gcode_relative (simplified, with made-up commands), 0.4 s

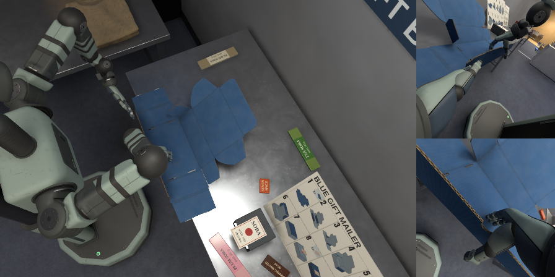R 380 -34 829, -29 1 -96, 96 -4 -29, 81, tips 14 -7 103, 18 89 104, 4 90 105, -10 91 102. L 290 213 864, -66 -65 -37, -75 57 33, 23, tips 47 -87 62, 23 -121 81, 4 -126 89, -14 -119 85. Base. Camera 338 -501 2097, 20 33 -92, 90 -43 4

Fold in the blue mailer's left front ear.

T1 G91 G1 X0.1 Y0.7 Z0.0
T1 M100 (thumb) -1.5 -0.1 -1.0
T2 G91 G1 X56.6 Y-35.5 Z0.3 A-0.2 B0.1 C-2.9 S23.0
